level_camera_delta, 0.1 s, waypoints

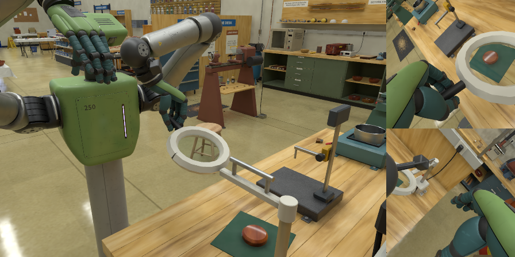R -212 106 586, 0 100 0, 82 0 -57, 96, tips 15 -12 123, 21 106 124, 4 106 125, -13 107 122, -28 104 102. L -58 282 726, -7 99 -10, -89 -11 -45, 0, tips 18 -41 122, 21 -60 126, 5 -50 121, -12 -52 121, -28 -54 109. Camera 647, 0 37 93, 100 0 0

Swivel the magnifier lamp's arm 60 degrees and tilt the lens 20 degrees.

R500500500 L500500499500500500525t498516502i500487499m500485503r500484500l500486500
